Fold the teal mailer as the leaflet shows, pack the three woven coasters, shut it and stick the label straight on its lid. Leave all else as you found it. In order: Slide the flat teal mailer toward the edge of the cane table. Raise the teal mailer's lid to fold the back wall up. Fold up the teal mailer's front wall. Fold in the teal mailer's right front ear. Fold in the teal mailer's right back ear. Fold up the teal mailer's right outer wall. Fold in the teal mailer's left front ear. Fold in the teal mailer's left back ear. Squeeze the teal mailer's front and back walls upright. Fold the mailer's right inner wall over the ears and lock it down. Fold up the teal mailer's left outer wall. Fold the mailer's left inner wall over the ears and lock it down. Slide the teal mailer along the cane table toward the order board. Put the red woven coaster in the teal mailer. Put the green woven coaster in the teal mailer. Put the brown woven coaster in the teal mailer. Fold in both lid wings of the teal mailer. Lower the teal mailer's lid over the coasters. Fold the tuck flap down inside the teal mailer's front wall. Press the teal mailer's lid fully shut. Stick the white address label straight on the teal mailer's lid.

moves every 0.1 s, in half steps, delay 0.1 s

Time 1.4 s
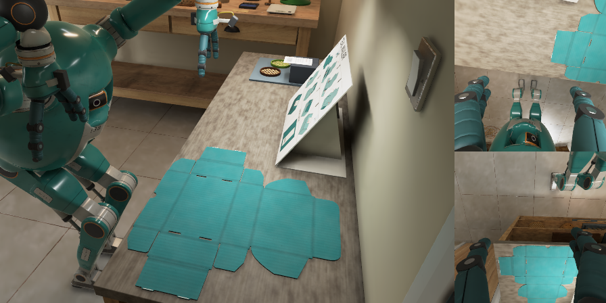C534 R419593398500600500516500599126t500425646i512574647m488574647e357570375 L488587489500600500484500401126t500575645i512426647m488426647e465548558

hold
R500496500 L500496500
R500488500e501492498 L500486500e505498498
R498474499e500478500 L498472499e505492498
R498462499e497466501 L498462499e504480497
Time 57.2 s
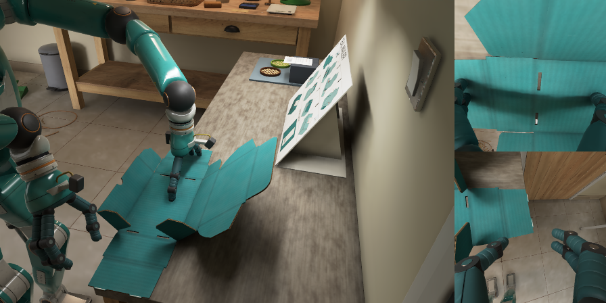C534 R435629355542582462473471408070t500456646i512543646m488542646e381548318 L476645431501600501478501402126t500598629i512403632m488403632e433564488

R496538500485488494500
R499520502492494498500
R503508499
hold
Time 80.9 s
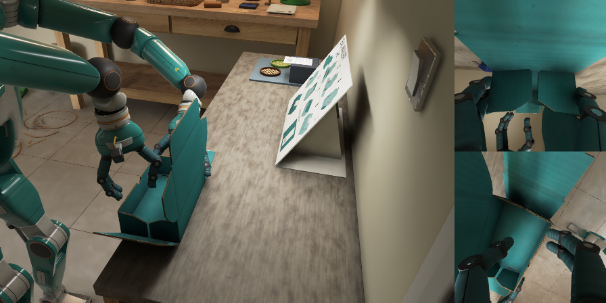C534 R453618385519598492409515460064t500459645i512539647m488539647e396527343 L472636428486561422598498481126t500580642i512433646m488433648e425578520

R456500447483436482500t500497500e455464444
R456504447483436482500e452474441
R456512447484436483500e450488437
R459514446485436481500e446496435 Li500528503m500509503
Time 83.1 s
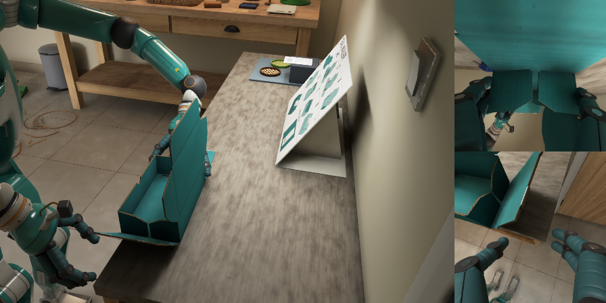C534 R438635355555583512514505401070t500456645i512543646m488542647e366539307 L472636428486561422598499481126t500581642i512434646m488433648e425578520

R499502497e476538485
Re478540486
Re477538488
Re479542489
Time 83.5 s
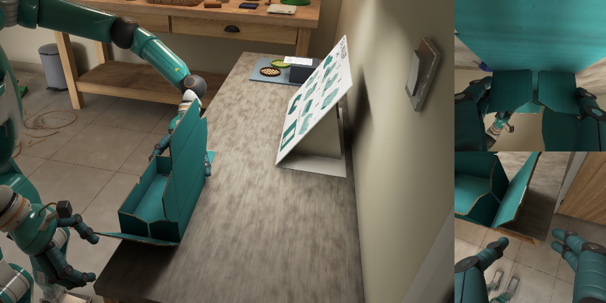C534 R438635355555583512514505401070t500456645i512543646m488542647e360549303 L472636428486561422598499481126t500581642i512434646m488433648e425578520

Re478540490
R501502498e479542493
R501500498e484530496
Re494514499
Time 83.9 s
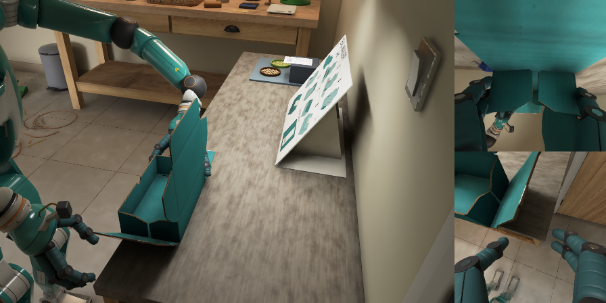C534 R438635355555583512514505401070t500456645i512543646m488542647e356555302 L472636428486561422598498481126t500581642i512434646m488433648e425578520

hold
hold
hold
R515502497496504498500
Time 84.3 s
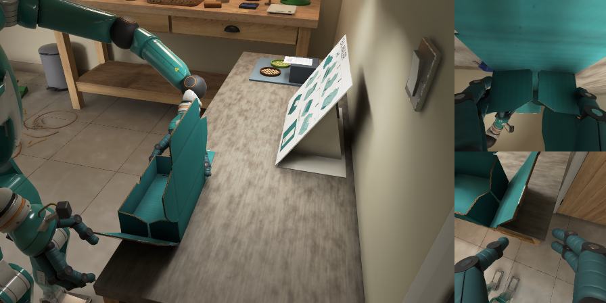C534 R438635355555582512514505401070t500456645i512543646m488542647e355557302 L472636428486561422598498481126t500581642i512434646m488433648e425578520

R531502494494506499500 Lt500477508i500534503m500516504
R538502493492506498500 Lt500475508i500535503m500517504
R535500494495506497500t500501500 Li500536502m500517503
R525494504509502496500t500506500i500495500m500496500 Lm500517503
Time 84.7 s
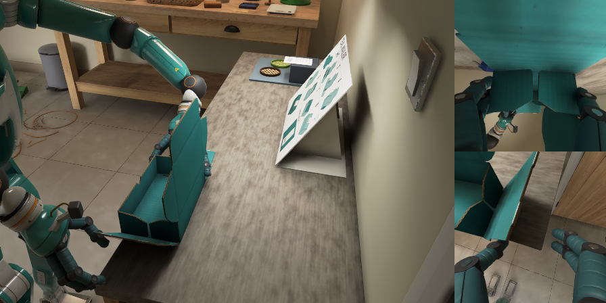C534 R444635354557582507510501401070t500456645i512543646m488542647e359558304 L472636429486561422598499481126t500581642i512434647m488434649e425578520

R516484517524496497500t500504500i500497500m500497500
R510476524530494498500t500506500i500496500m500495500
R510470528530494498500t500513498i500489499m500489499
R508466527530496503500t500521495i500483497m500483497
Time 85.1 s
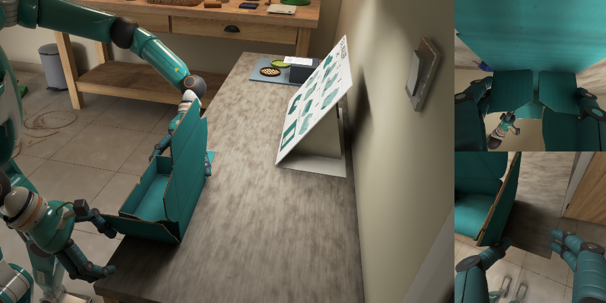C534 R447631358558579521513517402060t500462645i512539646m488538647e359558303 L472636428486561422598499481126t500582642i512435647m488435649e425578520

R508466527529500509500t500519495i500483497m500484497
R510472532526502511500t500490502i500505501m500505501
R511478538523502512500t500480505e520488509
R516484542519504515500t500477505i500510502
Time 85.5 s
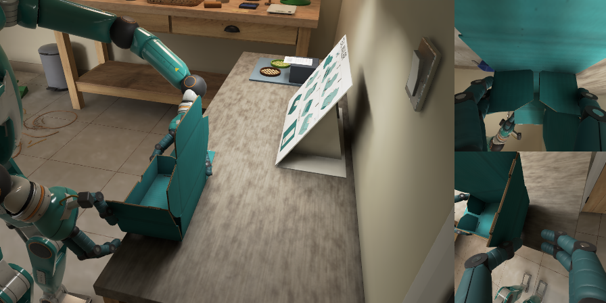C534 R449625364554576536511537408037t500475643i512529645m488528646e359554303 L472636429486561422598499482126t500583641i512436647m488435649e425577520

R519492544516504517500t500483502
R527500544510502519500t500487501 Lt500474510i500533502
R534506543507502522500t500491500i500499500m500499500
R538512543503502520500m500499500 Lt500473510i500531501m500514503
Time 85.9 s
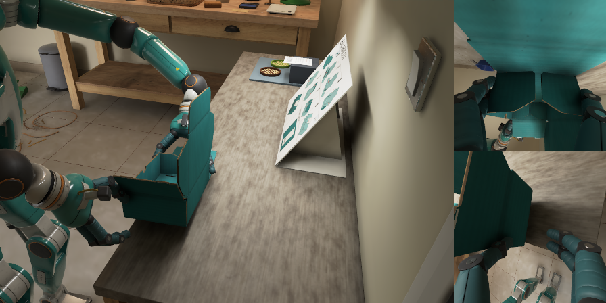C534 R453623371545578544503547412054t500464646i512535647m488535647e365554306 L473636430488561422599500484126t500587639i512439648m488437649e425578521

R538518543500502518500t500498501i500497500m500497500 Lt500479510i500522502m500509503
R536522542496502516500t500503500i500495499m500495499 Lt500491505i500505501m500501500
R536524542490504515500t500510498i500488498m500488498 Lt500497503i500496500m500496499
R534526539479508514500t500515496i500482496m500482496 L478502473500514496500t500496503i500493499m500493499
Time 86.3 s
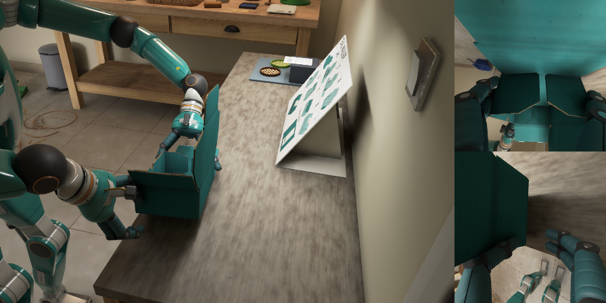C534 R460626376537582543497548412032t500480642i512529646m488529646e376558314 L475637432490561422599500488126t500599631i512442649m488440650e424578521

R527526535471510512500t500489504i500500501m500499501 Lt500493505i500492499m500493499
R516524529464512508500t500482506 Lt500491507i500494500m500494499
R513528527461512504500t500478506i500506502m500506502 Lt500486511i500496500
R515534526460514499500t500482504 Lt500479517m500498500
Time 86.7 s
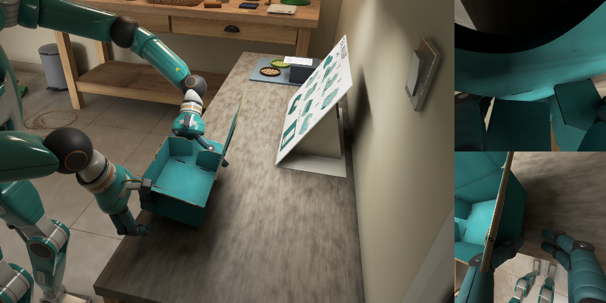C534 R462630377537590524490530405032t500477645i512527646m488527646e384554321 L476638433492562422600501491126t500608622i512434648m488432649e424578522

R518544526461514497500t500487502i500497500m500498500 Lt500476518
R521544525466514495500t500487501 Lt500474519
R521540525472512494500t500500501i500497500m500496500 Lt500488508i500501500m500501500
R519526524t500505500i500496500m500496500e535506548 Lt500491506
